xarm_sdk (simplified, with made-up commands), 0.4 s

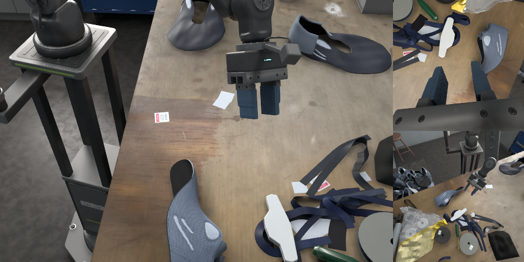R 495 -155 226, 25 -54 -81, -65 -71 27, 40. Camera 546 -694 723, -21 66 -72, 96 30 0
arm.set_servo_cartesian([495.4, -155.5, 226.2, 161.3, -31.8, -32.4])
arm.set_gripper_position(360)

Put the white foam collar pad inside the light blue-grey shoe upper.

arm.set_servo_cartesian([530.3, -168.4, 132.5, 170.3, -33.4, -47.1])
